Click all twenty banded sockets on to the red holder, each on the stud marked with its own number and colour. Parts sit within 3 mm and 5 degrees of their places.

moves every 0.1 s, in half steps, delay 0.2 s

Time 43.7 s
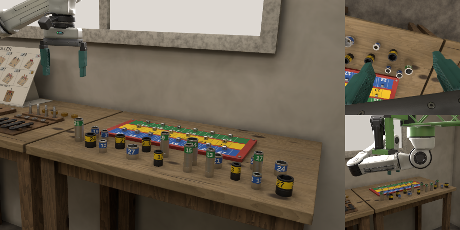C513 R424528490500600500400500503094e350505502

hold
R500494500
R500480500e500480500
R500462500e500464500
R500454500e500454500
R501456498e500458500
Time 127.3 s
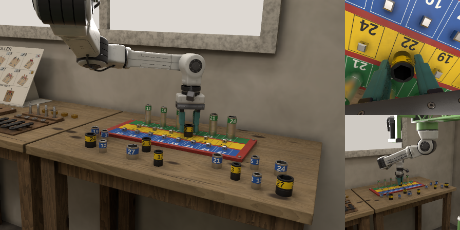C513 R517577536500600499401500488039e436511521

R453452459496522500500e450478503
R439478445496526500500e434490495
R431500438496526500500e431506485
R428510435497526501500e429510480
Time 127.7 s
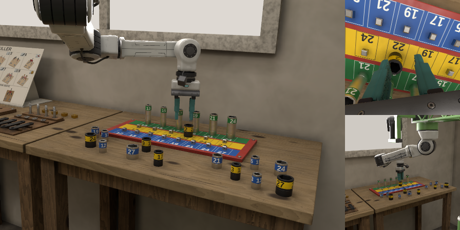C513 R509567529500600498400500504045e427507522

R430512436497526501500e431508479
R433512439496526500500
R438510443496522500500
R446508450496518500500
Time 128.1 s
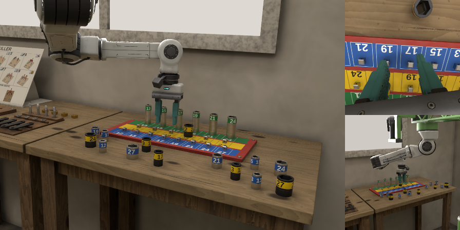C513 R492569514499600496403500525045e412509517

R459506461497516501500
R476504478497510501500
hold
R499500497
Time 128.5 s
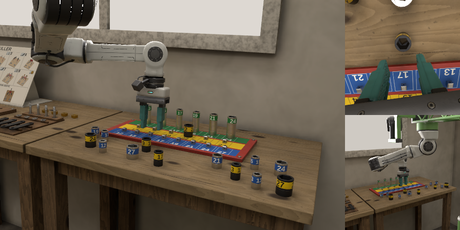C513 R485570507498600494406500534045e404510513

hold
R499502497
R492516486504500500500
R486530474507500498500
R488540476508500496500e487516484
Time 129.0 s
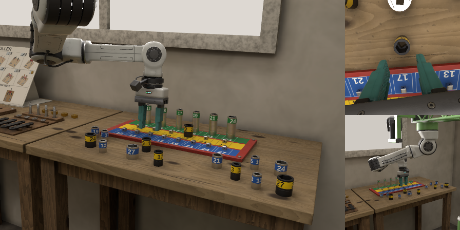C513 R485571507498600494406500534045e403511512

R494544487508500496500
R498540495
R499532497
R500518500
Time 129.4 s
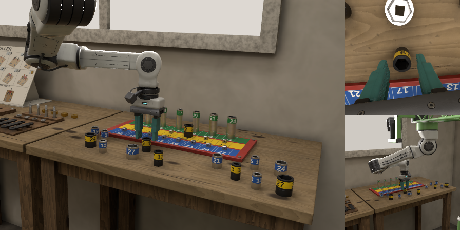C513 R483580502500600500406500534045e400515509

hold
hold
R500498500500500500460
R500498500500500500460
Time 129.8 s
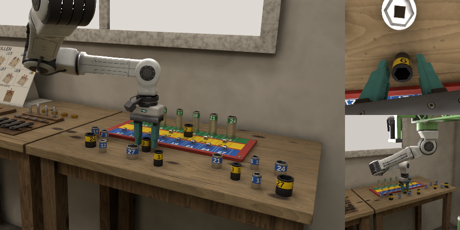C513 R483583502500600500406500534045e400516509

R500498500500500500460
R500500500500500500460
hold
hold
hold
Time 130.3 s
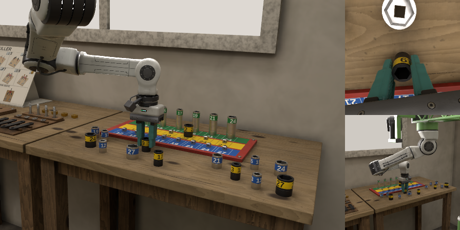C513 R483583502500600500406500534028e400516509

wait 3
R502474501500504500500
R504450508500510500500
R516448536500518500500
R531460565500524500500e530458533
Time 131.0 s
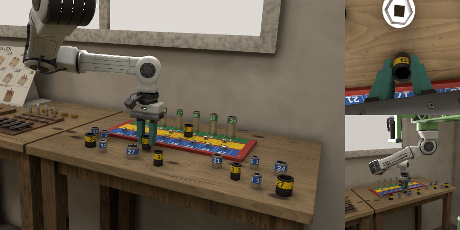C513 R483576504500600500408500539028e401513510

R541476586500528500500e541460534
R543490591500530500500
R544496593500530500500
R544496593501528498500
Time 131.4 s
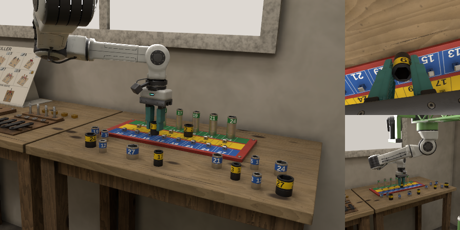C513 R491572519500600499417500555028e409506517

R540496587503526499500
R535498577503524499500e547486517
R528506557502518501500e540492513
R518514539500514500500e525496507
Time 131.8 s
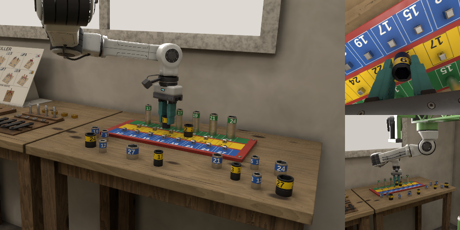C513 R500572540500600500430500572028e419503521

R508512518e514502503
R502504507
hold
hold
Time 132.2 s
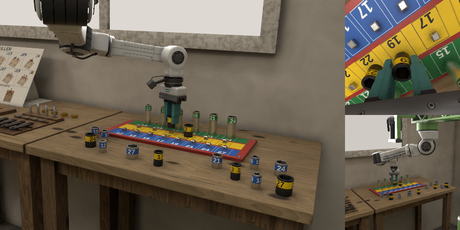C513 R502574543500600500434500575028e423503522

hold
hold
R501498498
hold
R501498498
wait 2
R500502500
R500506500
R500510500502500501500
